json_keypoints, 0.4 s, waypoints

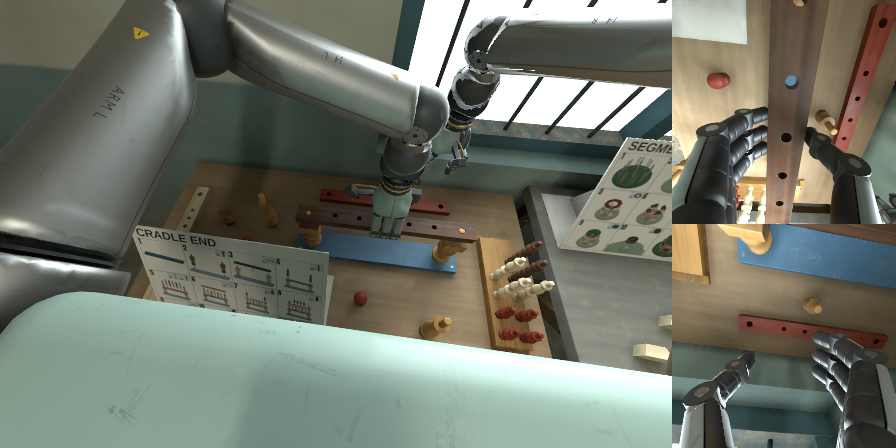R 605 -179 933, 0 1 -100, -22 98 1, 66, tips 0 -43 145, 23 41 147, 0 41 147, -23 40 147. L 448 -63 907, 1 0 -100, 100 0 1, 38, tips 0 30 147, 23 -25 147, 0 -25 147, -23 -25 147. Base. Head 8 60. Camera 122 8 1447, 49 7 -87, 14 -99 0
{"right": {"points": [605.0, -179.7, 1053.3, 614.4, -220.8, 933.0, 595.4, -136.7, 933.7], "thumb": [0.0, -42.9, 145.5], "index": [23.0, 40.8, 146.9], "middle": [0.0, 41.0, 147.0], "ring": [-23.0, 40.4, 147.0]}, "left": {"points": [446.8, -63.5, 1027.3, 476.4, -63.5, 907.5, 418.9, -63.3, 907.1], "thumb": [0.0, 30.5, 147.1], "index": [23.0, -24.7, 146.9], "middle": [0.0, -24.8, 146.7], "ring": [-23.0, -24.7, 146.8]}, "base": [0.0, 0.0, 0.000], "head": [0.136, 1.048]}

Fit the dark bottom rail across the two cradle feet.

{"right": {"points": [605.1, -179.8, 1053.3, 614.5, -221.3, 933.0, 595.3, -136.6, 933.6], "thumb": [0.0, -43.8, 145.4], "index": [23.0, 40.5, 146.9], "middle": [0.0, 40.6, 147.0], "ring": [-23.0, 40.8, 147.1]}, "left": {"points": [445.9, -63.7, 1009.1, 469.1, -63.5, 889.4, 426.3, -63.4, 888.7], "thumb": [0.0, 19.4, 144.6], "index": [23.0, -18.4, 145.3], "middle": [0.0, -19.5, 145.1], "ring": [-23.0, -19.0, 145.2]}}
